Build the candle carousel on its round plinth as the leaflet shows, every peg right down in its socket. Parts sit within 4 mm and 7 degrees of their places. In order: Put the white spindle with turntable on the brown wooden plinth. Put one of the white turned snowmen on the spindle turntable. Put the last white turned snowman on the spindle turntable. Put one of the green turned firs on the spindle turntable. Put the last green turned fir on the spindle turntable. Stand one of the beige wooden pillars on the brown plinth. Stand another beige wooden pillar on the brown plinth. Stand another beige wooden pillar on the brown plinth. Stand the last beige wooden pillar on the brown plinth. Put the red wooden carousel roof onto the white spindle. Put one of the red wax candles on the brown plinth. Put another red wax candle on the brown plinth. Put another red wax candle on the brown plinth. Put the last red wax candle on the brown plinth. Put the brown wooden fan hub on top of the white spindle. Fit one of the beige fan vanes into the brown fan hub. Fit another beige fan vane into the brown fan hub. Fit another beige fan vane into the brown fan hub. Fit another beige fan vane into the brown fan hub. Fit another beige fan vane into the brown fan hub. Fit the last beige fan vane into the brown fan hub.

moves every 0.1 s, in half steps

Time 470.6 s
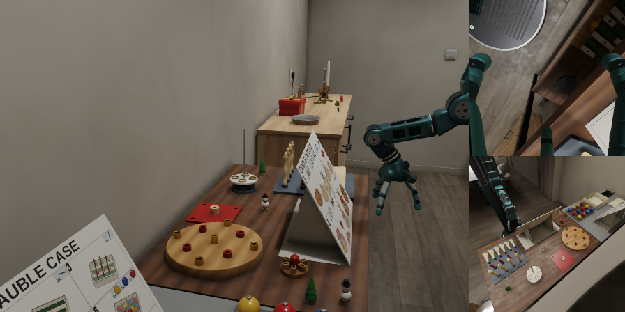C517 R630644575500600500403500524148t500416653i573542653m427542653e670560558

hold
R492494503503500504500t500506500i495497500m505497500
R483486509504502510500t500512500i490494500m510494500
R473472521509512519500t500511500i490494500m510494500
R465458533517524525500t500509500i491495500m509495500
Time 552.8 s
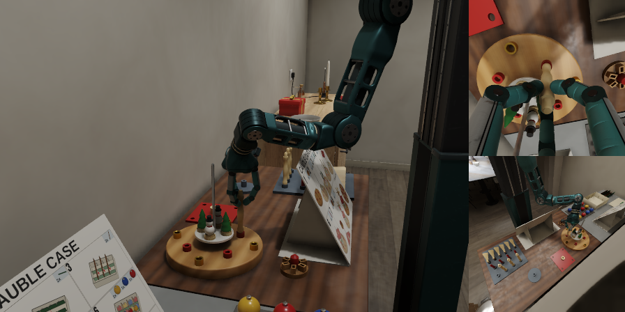C517 R503618522501600500546499411010t500486651i512507652m489506651e572570530

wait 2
Rt500507497i491494495m507495496
Rt500502499i497498499m503498499
Rt500499500i501500500m499500500
Rt500499500i501501500
Rt500498500i501501500m498501500
Rt500498500i502501500m498501500
Rt500494500i506503500m494504500
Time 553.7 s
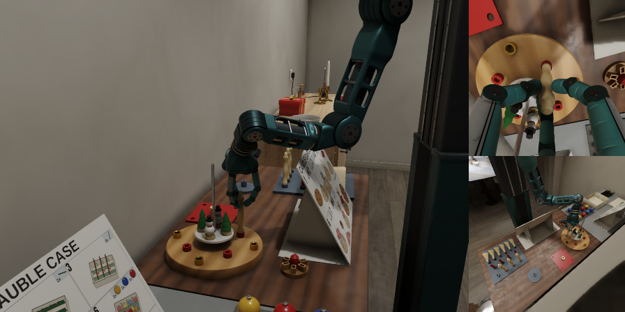C517 R503619522501600500546499411015t500483652i514508652m487508652e572570530

Rt500489500i510506500m490506500
hold
Rt500494501m494504501
hold
hold
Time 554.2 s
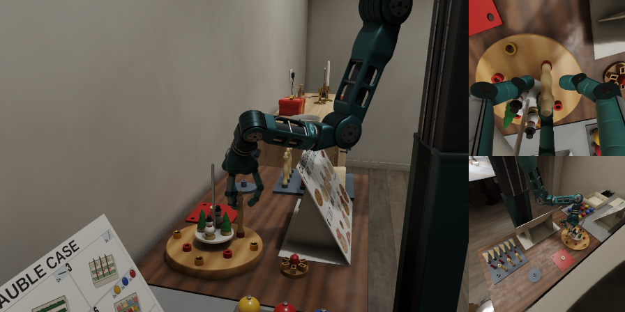C517 R504619522501600500546499411038t500472652i524514652m477513652e572570530

hold
hold
R500498500
hold
R500494500
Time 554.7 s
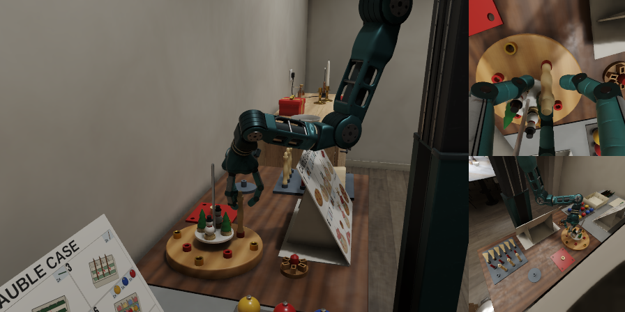C517 R503618522501600500546499411038t500472653i524514652m476514653e572570530

R500482500
R500466500
R500452500
R498442506
R493438526500508502500
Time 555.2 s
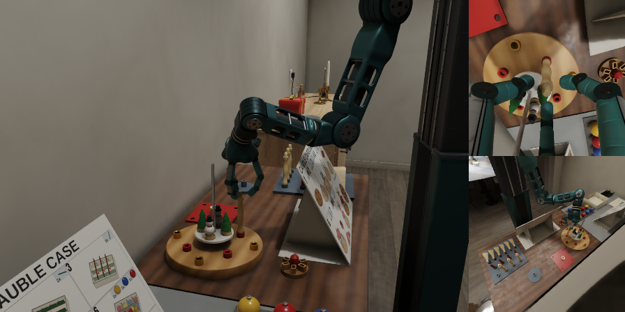C517 R503609523500600500546500411038t500472653i524514652m476514653e571569530

R491438553500516502500
R494454580498524502500
R501472602498530502500
R511490614500534500500
R521500613500534500500
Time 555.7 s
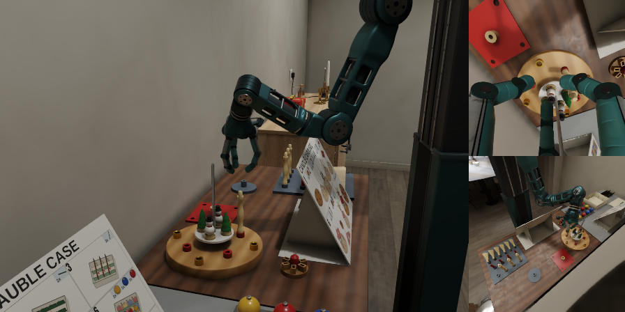C517 R503599544498600498525499403038t500472653i524514652m476514653e568568536

R529506611502532500500
R535508608502532502500
R543510606502534500500
R547512602502536500500
R551514602502536500500
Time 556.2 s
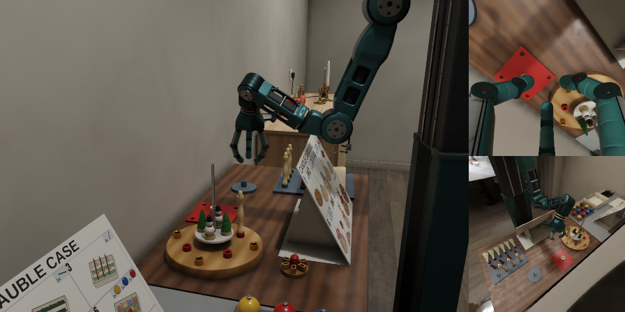C517 R512601572497600499495499400038t500472653i524514652m476514653e572570545

R555514599502534500500
R557512597502534498500
R561512595502536498500
R561512595502536498500
R563512595500536498500
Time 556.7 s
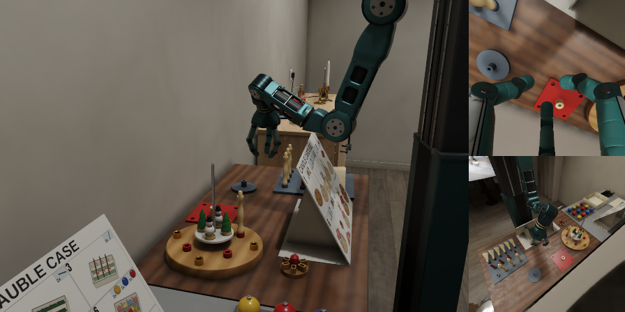C517 R527605597498600500464499407038t500472653i524514652m476514653e576571552

R563512595500536498500
R561510595502536498500
R558510591502532498500
R554508585500530496500
R544508574500524498500
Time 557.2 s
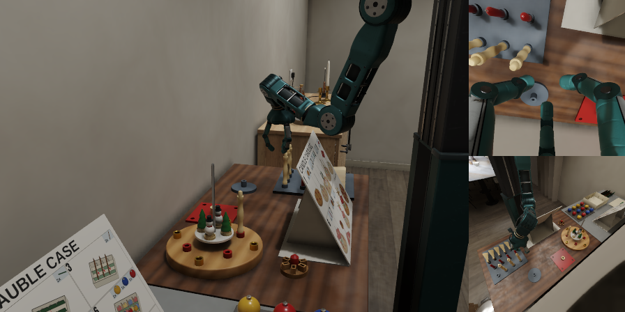C517 R541607619499600500440499420038t500472653i524514652m476514653e576568563

R533508560502520498500
R522512539502512498500
R513512523502506498500
R504508510
R502504504500502500500
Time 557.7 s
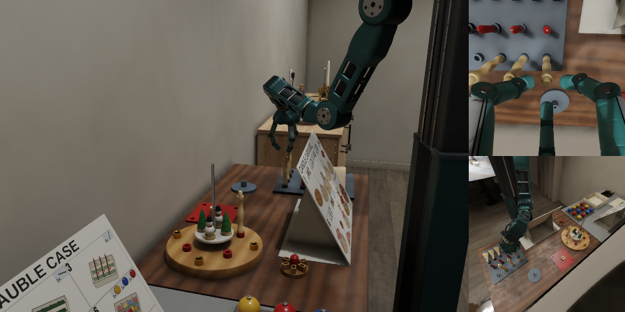C517 R548610631501600500430500428038t500472653i524514652m476514653e576566568

R500502502
hold
hold
hold
R500516498t500503500i498499500m503498500
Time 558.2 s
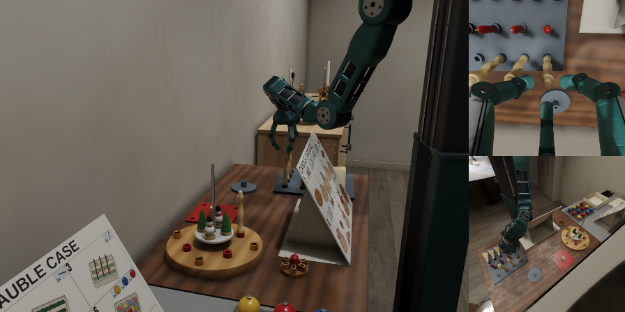C517 R548610631500600500430500429038t500472653i524514652m476514653e576566569

R502532498t500509500i493496500m507496500
R502548498t500512500i490494500m511494500
R502552500502500502500t500512500i490494500m511494500
R500546500t500505500i490494500m505497500
R500534498t500503500i498499500m503498500
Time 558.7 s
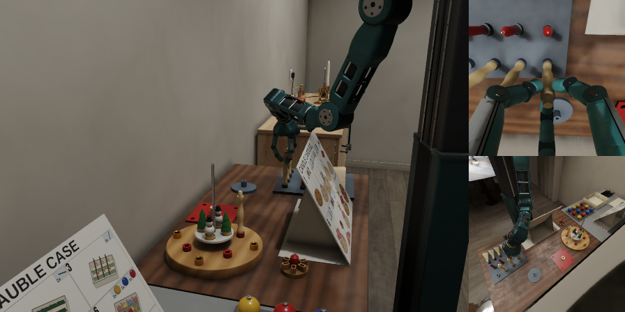C517 R548622631500600500430500429014t500485653i513508653m487508653e577567567

R500518498t500504498i495497497m506497497
Rt500508495i493496494m511494493
Rt500510494i488493492m514492491
hold
Rt500506498i493496497m508495496
hold
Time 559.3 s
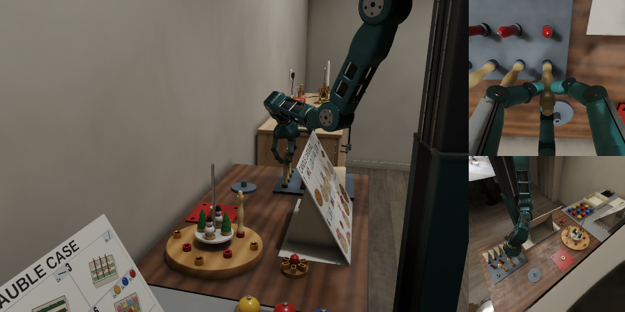C517 R548623631500600500430500429011t500487651i512507651m488507652e577567567

hold
R500496500t500506497i493496496
R500484500
R498470502
R488452503504504506500
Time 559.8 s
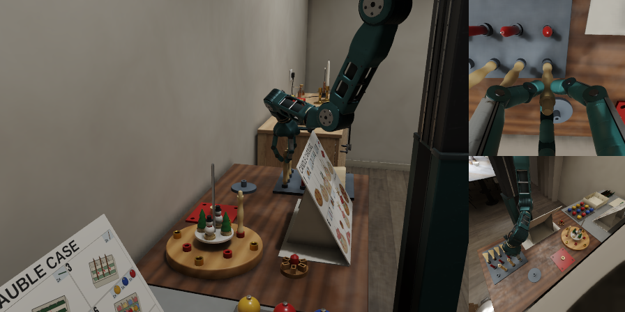C517 R548621631500600500430500429011t500487652i513507652m488507652e577567567

R474438503507508514500
R452434502511516527500
R432434501514524539500
R420440498514532547500i492495496m509495495
R416444494510534552500
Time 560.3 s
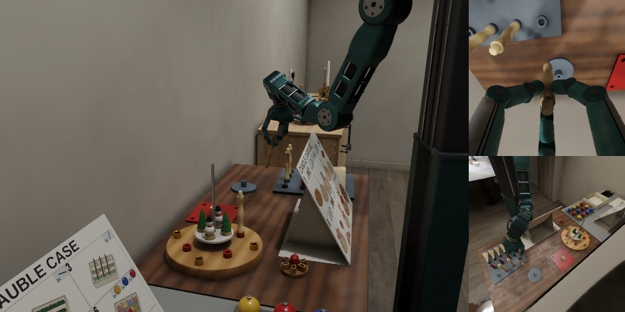C517 R534604632474596513420487441011t500487652i513507651m488507652e576567567

R420450492508536552500t500507496m510495494
R423450490504536550500t500508496i491495495m511495494
R427450485500536550500m511495494
R431450485498538550500m510495494
R437452481494538550500
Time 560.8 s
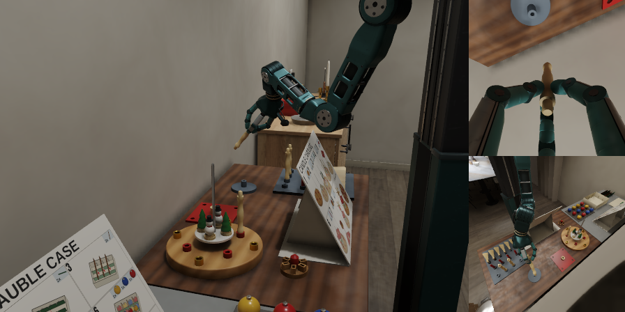C517 R515592629445578528418455464011t500487652i513507651m488507652e574567564

R443452479490538549500
R449454474486540547500
R453458472482540545500i491494495m511495494
R459462470478540543500m511495494
R464468466474540541500t500509496i490494495m512494494
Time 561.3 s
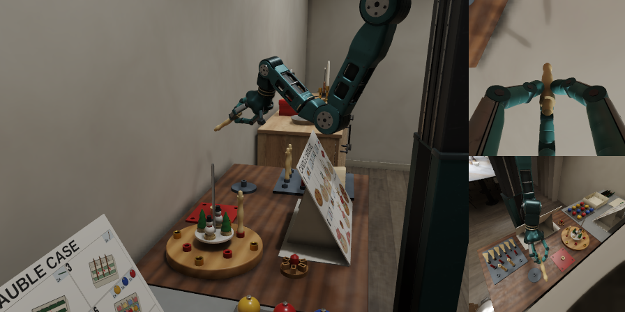C517 R499578623429554545440420502011t500487652i512507651m488507652e573568561

R468474461472540539500m512494494
R472478455468540536500
R478484451463540532500i490494494m513494493
R481490447461538530500t500509495m513494493
R485498443459536524500m513494493
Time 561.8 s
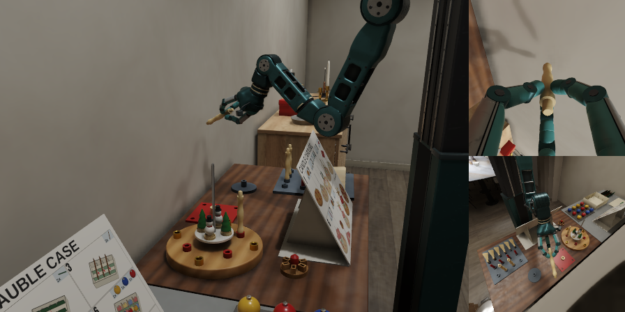C517 R493573611433548556475414544010t500487652i512507651m488507652e572568557

R487502441459532518500m513494493
R491506446465528514500m513494493
R494506454470522509500m513494493
R496506464478514505500m513494493
R497504476484508503500m513494493
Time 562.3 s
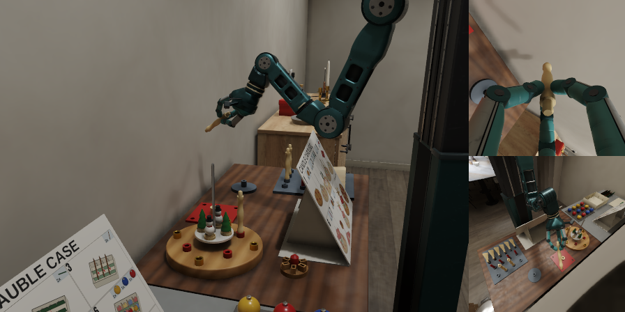C517 R491575598440558555496429570010t500487651i512507651m488507652e572569554

R499504488m513494493
Rm513494493
R502500500500500500500m513494493
Rm513494493
R500500498498502500500m513494493
R499502486492506500500i490494495m513495493
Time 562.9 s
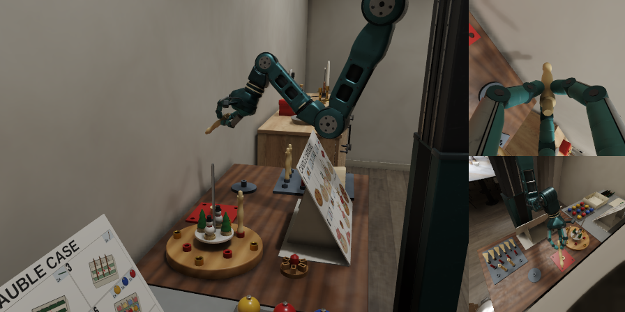C517 R491575596441559554499432573010t500487651i512507651m488507652e572569554

R499504470484510503500m513495493
R498510448474516501500m513495493
R499514428464520500500m513495493
R500516408458522496500m513495493
R503518398454522492500m513495493
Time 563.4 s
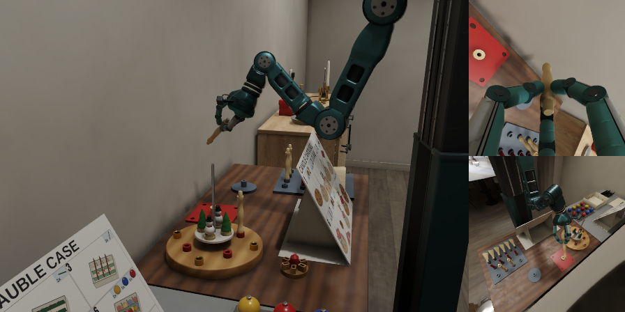C517 R491578581449572546510452587010t500487651i512507651m488507652e571569551

R507518392453520488500m513495493
R509516391457518486500m514495493
R511512391461514484500t501509496m514495493
R513510391463510482500t501509496m514495493
R513508391467504480500m514495493
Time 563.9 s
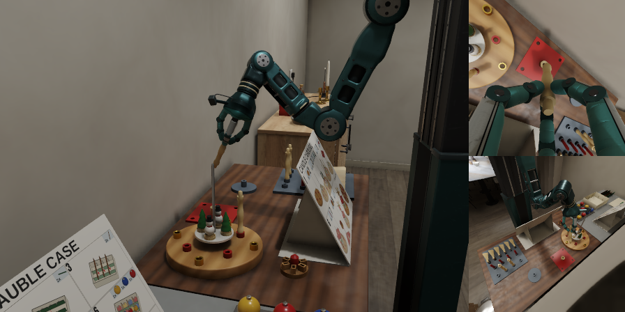C517 R494583552465591523520484597010t500487652i512507651m488507652e568569546

R511504391471502479500t501509495m513495492
R509502389475498479500t501509495m514495492
R509500389477494481500t501509495i490493494m513495493
R503500390481488483500m513495493
R497500390485484485500i490493494m513495493
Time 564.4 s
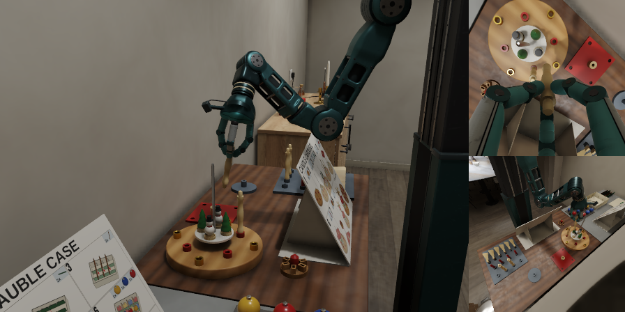C517 R497583526480598503517500599010t500487651i512507651m489507651e563567540

R487508391489478486500i490493494m513495493
R479520393494474490500i490493494m513495493
R474544407500470494500i490493494m513496493
R474566423502470494500i490493494m513496493
R486584451504472494500i490493494m513496493
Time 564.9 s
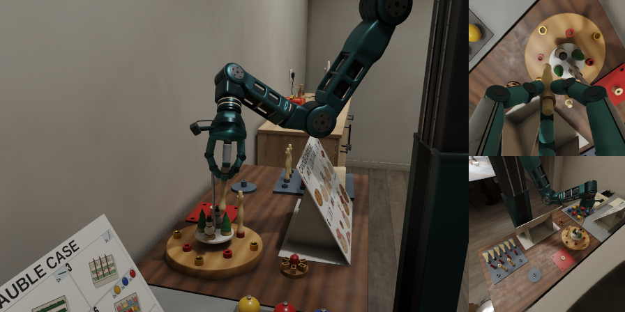C517 R493592497492600496493503600010t500487651i512507651m488507651e555562530

R497590476504478492500i490493494m513496493
R506582494504484492500i490493494m513496493
R510566502504490494500i490493494m513496493
R512546503504492496500i490493494m513496493
R510530504i490493494m513496493
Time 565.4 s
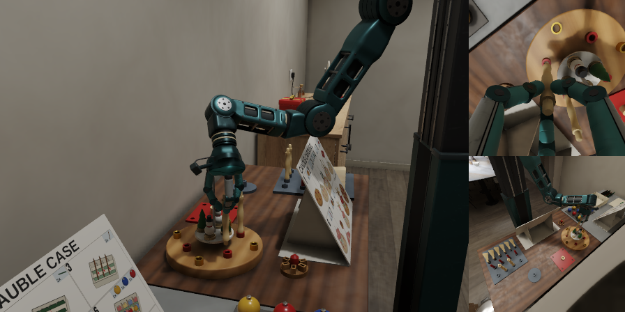C517 R494610494499600499480501598010t500487651i512507651m488507651e554561529

R504516502i490493494m513496493
R502508502500500500500i490493494m513496493
Ri490493494m513496493
Ri490493494m513496493
Ri490493494m513496493
Ri489493494m513496493
Ri489493494m513496493
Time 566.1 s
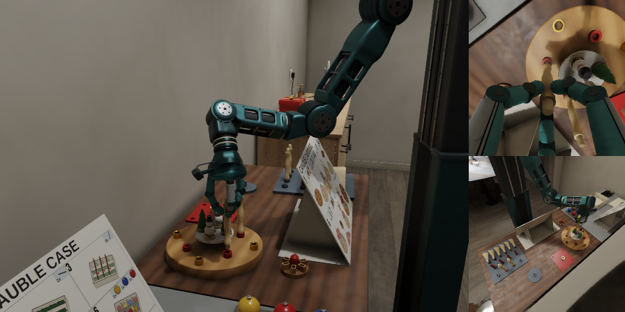C517 R495613495500600500479500598010t500487651i512507651m488507651e555561529

R500504500t501509495i489493494m513496493
R500508500t501509495i489493494m513496493
R500512500t501509496i489493494m513496494
R498514500t501509496i489493494m513496494
R498514500t501509496i489493494m513496494
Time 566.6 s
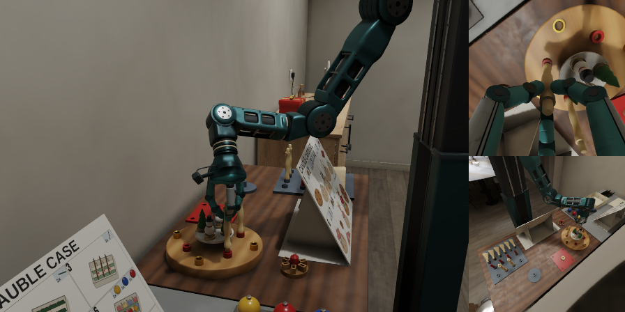C517 R495616495500600500479500598010t500487651i512507651m488507652e555561529

R500516500t501509495i489493494m513496493
R500516500t501509495i489493494m513496493
R500514500t501509495i489493494m513496493
R500508500t501509496i489493494m513496494
Rt501509496i489493494m513496494
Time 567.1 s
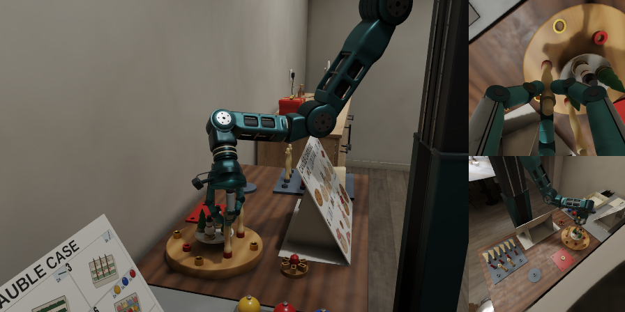C517 R494619495500600500479500598010t500487651i512507651m488507652e555561529

Rt501509496i489493494m513496494
Rt501509495i489493494m513496493
Rt501507497i492495496m510497495
Rt500502499i497498499m504499499
Rt500499500i501500500m499500500
Rt500499500i501501500m499501500
Rt500498500i502501500m498501500
Rt500498500i502501500m498501500
Rt500494500i505503500m495503500
Rt500489500i509505500m490506500
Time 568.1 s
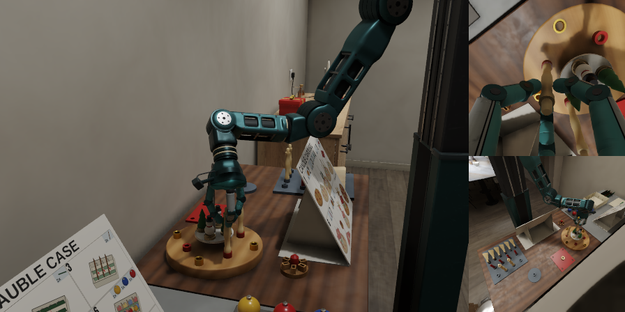C517 R495619495500600500479500598021t500481652i517510652m484509652e555561529

hold
Rt500493501
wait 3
Ri501500501
R500498500
hold
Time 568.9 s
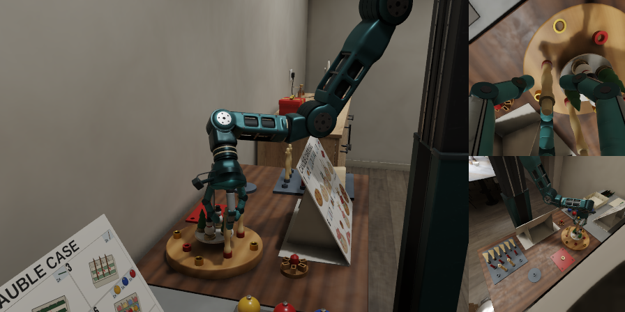C517 R495619495500600500479500598039t500472653i524514652m476514652e555561529

R500494500
R500482500
R500466500
R498452500
R494440498500502502500
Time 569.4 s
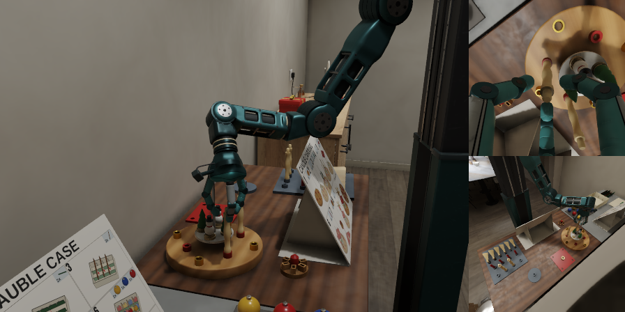C517 R495614495500600500479500598039t500472653i524514653m476514652e554561529

R486424499496508506500
R482410501494512510500
R481400513493518512500
R483396529493522514500
R491402553493526516500
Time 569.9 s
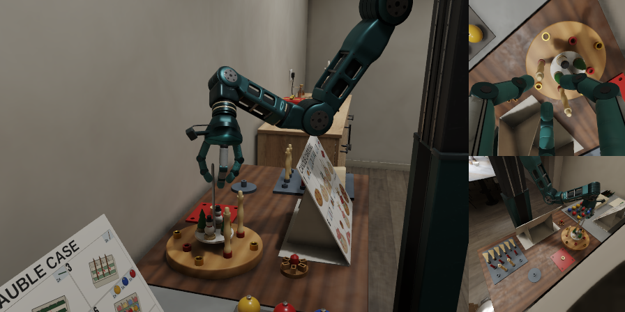C517 R490589497490599495491504600039t500472653i524514653m476514652e553560530

R497412572495530516500
R506432590497534512500
R513450601498538510500
R517470609498538508500
R521484611500538504500
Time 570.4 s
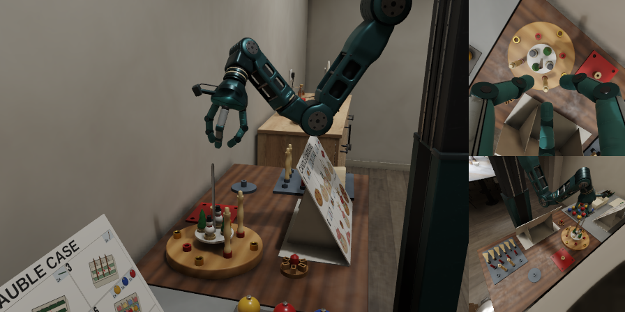C517 R491573517477597496517508598039t500472653i524514653m476514652e556563540

R525494613500540500500
R527500613500540498500
R531506611500540498500
R533512611500540496500
R535516608500540494500
